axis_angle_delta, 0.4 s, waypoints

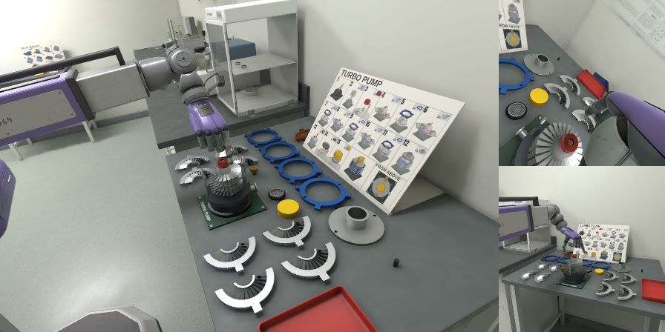R 640 -192 175, 1 1 -100, -6 -100 -1, 64, tips 15 -9 122, 16 102 119, 6 36 87, -9 31 78, -18 32 70. Base. Camera 401 -760 516, 41 73 -54, 83 -54 -11

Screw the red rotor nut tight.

position: -0.1 0.0 -0.4; rotation: 0.01 -0.02 1.00 13.7; gripper: 4.2; thumb: 0.0 1.6 -0.3; index: 0.0 -1.5 -0.2; middle: 0.0 0.0 0.0; ring: 0.0 0.0 -0.1; little: 0.0 0.0 0.0
base: 0.0 0.0 0.0
